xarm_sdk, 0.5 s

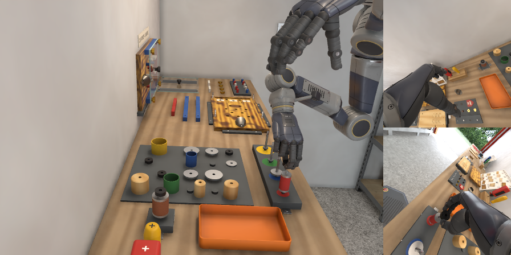R 350 -124 125, 0 0 -100, 17 99 0, 21, tips 15 29 124, 23 66 125, 6 65 125, -10 43 56, -22 42 51. L 506 106 461, 0 0 -100, -100 0 0, 96, tips 15 12 123, 21 -106 124, 4 -106 125, -13 -107 122, -28 -104 102. Base. Camera 821 569 574, -24 -88 -41, -97 24 4
right.set_servo_cartesian([350.3, -124.3, 125.0, 179.9, 0.0, 170.4])
right.set_gripper_position(184)
right.move_thumb(15.1, 29.4, 123.8)
right.move_index(23.3, 65.6, 125.0)
right.move_middle(6.1, 64.6, 124.7)
right.move_ring(-10.3, 42.8, 55.6)
right.move_little(-22.0, 41.8, 51.0)
left.set_servo_cartesian([506.2, 105.8, 460.9, 179.9, 0.1, -90.0])
left.set_gripper_position(850)
left.move_thumb(15.1, 12.0, 123.1)
left.move_index(21.1, -105.7, 124.2)
left.move_middle(4.0, -106.2, 125.3)
left.move_ring(-12.5, -106.9, 121.5)
left.move_little(-28.1, -104.4, 102.2)
base.move(0.0, 0.0, 0.0)

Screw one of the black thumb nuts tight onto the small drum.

right.set_servo_cartesian([347.4, -123.2, 122.0, 179.8, 0.0, 171.6])
right.set_gripper_position(52)
right.move_thumb(16.3, 41.6, 119.9)
right.move_index(22.4, 58.5, 123.2)
right.move_middle(6.0, 59.3, 122.8)
right.move_ring(-10.6, 42.3, 56.2)
right.move_little(-21.4, 41.3, 51.3)
left.set_servo_cartesian([506.3, 105.6, 460.9, 179.8, 0.1, -90.0])
base.move(-0.1, 0.0, 0.0)
